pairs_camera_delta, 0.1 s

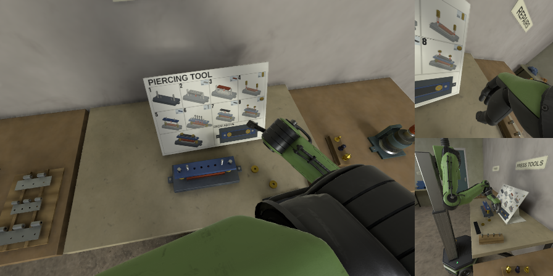R 244 17 677, 2 50 87, 70 -63 34, 23, tips 15 28 125, 24 65 125, 6 66 126, -10 41 66. Base. Camera 729, 0 -51 -86

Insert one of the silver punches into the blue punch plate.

position x=+0 y=+0 z=+0 grip=-1 thumb thumb_x=+0 thumb_y=+0 thumb_z=+0 index index_x=+0 index_y=+0 index_z=+0 middle middle_x=+0 middle_y=-1 middle_z=+0 ring ring_x=+0 ring_y=+0 ring_z=+0 | base forward=+0 left=+0 turn_left=-6.5
